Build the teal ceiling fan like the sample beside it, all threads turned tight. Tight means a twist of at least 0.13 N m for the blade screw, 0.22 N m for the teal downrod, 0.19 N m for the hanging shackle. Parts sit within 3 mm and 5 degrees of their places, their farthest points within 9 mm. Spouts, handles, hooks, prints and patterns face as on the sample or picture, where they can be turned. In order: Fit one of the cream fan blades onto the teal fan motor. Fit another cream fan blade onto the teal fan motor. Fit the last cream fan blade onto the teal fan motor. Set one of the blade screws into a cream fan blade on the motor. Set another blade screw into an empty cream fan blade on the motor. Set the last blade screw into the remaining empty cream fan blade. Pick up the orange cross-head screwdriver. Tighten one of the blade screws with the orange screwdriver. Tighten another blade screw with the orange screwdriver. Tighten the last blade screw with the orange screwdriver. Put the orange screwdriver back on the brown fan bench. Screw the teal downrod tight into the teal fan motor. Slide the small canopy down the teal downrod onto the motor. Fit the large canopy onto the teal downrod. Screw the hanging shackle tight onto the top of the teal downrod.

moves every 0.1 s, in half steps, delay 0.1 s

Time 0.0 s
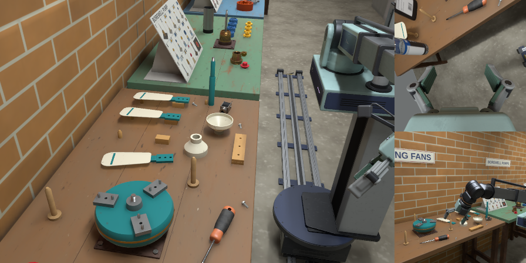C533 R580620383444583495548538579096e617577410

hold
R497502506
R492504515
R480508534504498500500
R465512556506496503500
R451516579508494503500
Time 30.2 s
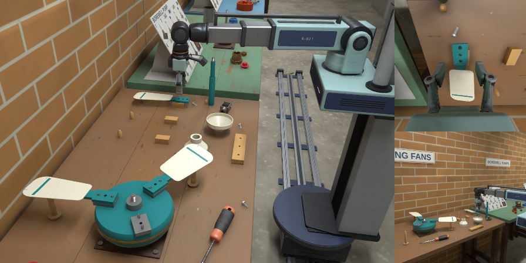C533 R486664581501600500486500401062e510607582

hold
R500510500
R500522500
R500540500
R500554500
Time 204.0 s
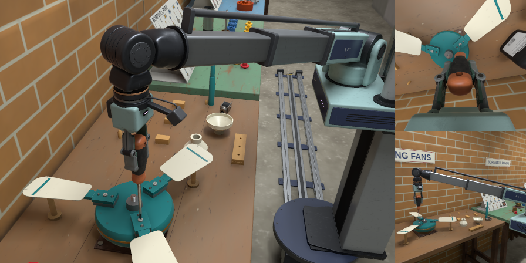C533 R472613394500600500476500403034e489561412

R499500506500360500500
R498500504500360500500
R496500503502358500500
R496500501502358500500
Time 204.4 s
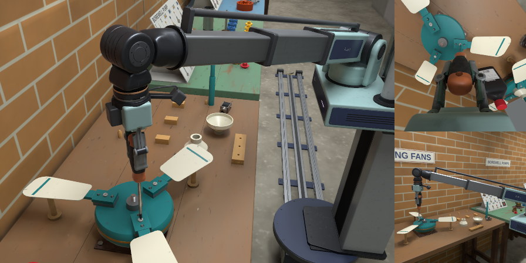C533 R471613395500600499555499417034e489561413

R496500501500358500500
R496498501500358500500
R494498501500358500500
R494498499500358500500
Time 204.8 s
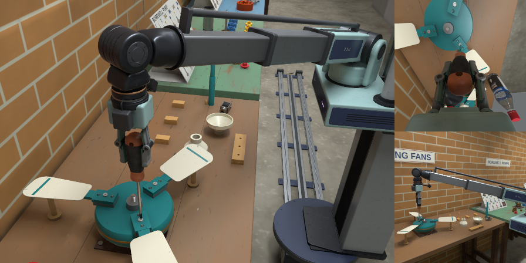C533 R471613396500600500599500485034e488562412

R496500498500358500500
R496500498500360500500
R496502498500364500500
R498506498500388500500
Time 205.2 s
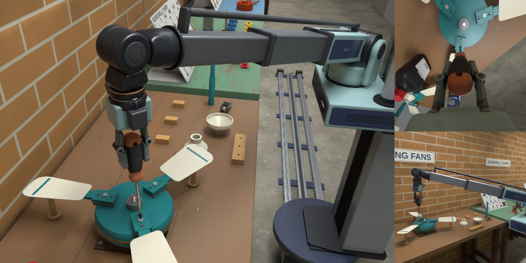C533 R470613395500600500578500563034e488561412

R498510498498422500500
R500510498498468500500
R500506500500510500500
R502502502500550500500
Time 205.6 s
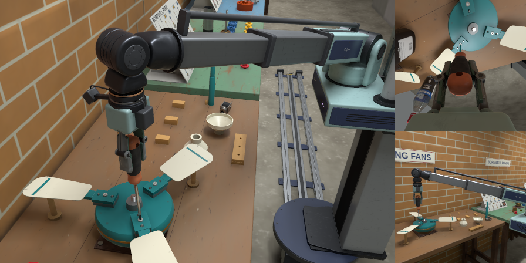C533 R470614395500600500546500589035e487563412

R502502502500580500500
R502502502500596500500
R502502502500604498500
R504502502500604498500
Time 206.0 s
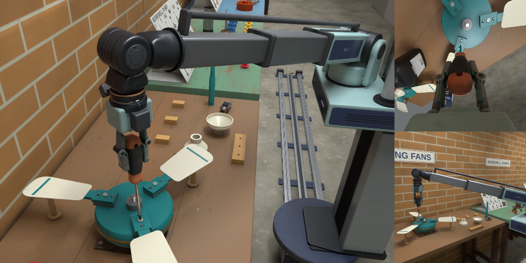C533 R470614395500600500580500560034e488563412

R504502502500602500500
R504502501500584500500
R502502500500562498500
R500502500500536498500
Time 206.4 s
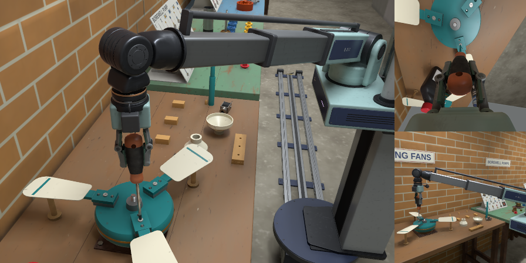C533 R470614396499600500600501509034e488563413

hold
hold
hold
hold
